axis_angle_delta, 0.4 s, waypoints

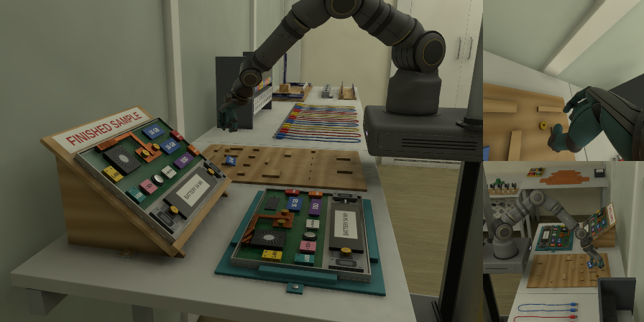R 586 -26 834, -1 0 -100, 77 -64 -1, 15, tips 14 20 91, 14 59 92, 5 37 62. Base. Camera 254 1166 1124, 22 -93 -30, -97 -23 -1

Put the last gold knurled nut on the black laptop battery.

position: 0.4 -0.4 -0.1; rotation: 0.01 -0.23 -0.97 1.6; gripper: 1.3; thumb: 0.0 0.1 0.0; index: 0.0 -0.2 0.0; middle: 0.0 0.0 0.0
